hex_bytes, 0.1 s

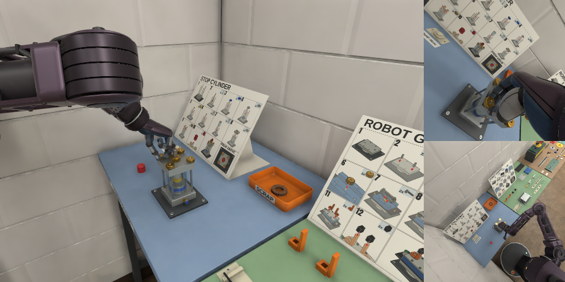R -142 335 605, 5 100 -7, 85 0 53, 8, tips 6 28 103, 17 53 105, 3 45 103, -8 34 49, -18 33 44. Base. Camera 1328, 0 44 90, 100 1 0

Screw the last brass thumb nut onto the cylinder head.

7FC7FE800800800800FFF8138277D17FA7E67E77FE7F27F5800800800800800800800800800
